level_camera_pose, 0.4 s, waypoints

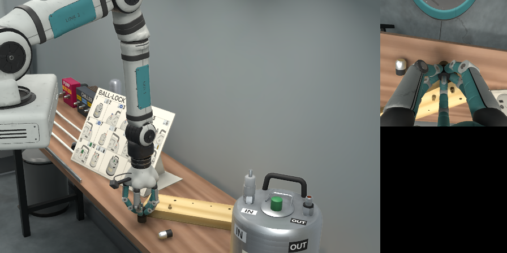R -132 810 1378, 0 100 0, 20 0 98, 19, tips 0 -16 145, 16 -6 145, 11 14 145, -10 15 145, -16 -5 145. Base. Camera 859, 1 36 93, 100 -2 0
R467702595500600500520500598019t500500500i500500500m500500500r500500500l500500500 B500500500

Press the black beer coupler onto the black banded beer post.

R473687590500600500520500598004t500518489i474509481m482477480r517477480l527509480
